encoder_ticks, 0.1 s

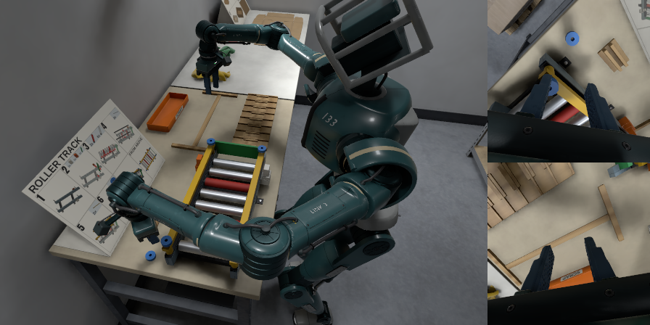R joints 99 63 -82 97 -84 105 -117, 452 -344 230, 0 0 -100, 47 88 0, 42. L joints 98 38 -98 68 106 -84 52, 574 235 160, 0 -18 -98, 39 -90 17, 45. Torso joints 378. Base. Camera 338 681 843, 0 -71 -70, -100 0 0
3171,2764,1111,3157,1095,3242,722,42,3161,2483,933,2827,3254,1091,2645,45,378,0,0,2048

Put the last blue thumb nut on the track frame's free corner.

3170,2765,1111,3157,1095,3241,721,42,3164,2440,927,2778,3236,1068,2379,45,379,0,0,2048
